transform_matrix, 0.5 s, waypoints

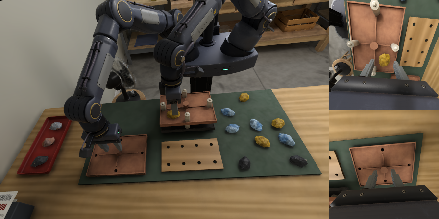R 596 -444 81, 0 0 -100, 1 -100 0, 39. L 462 -208 135, 0 0 -100, 100 0 0, 55. Base. Camera 875 -195 615, -64 -8 -77, 0 99 -11
right matrix: 1.000 0.011 0.000 0.596 0.011 -1.000 0.001 -0.444 0.000 -0.001 -1.000 0.081; gripper: 0.039
left matrix: -0.002 1.000 -0.002 0.462 1.000 0.002 0.001 -0.208 0.001 -0.002 -1.000 0.135; gripper: 0.055
base: 0.000 0.000 0.000

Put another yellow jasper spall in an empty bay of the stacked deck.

left matrix: 0.493 0.870 0.000 0.430 0.870 -0.493 0.000 -0.121 0.000 0.000 -1.000 0.172
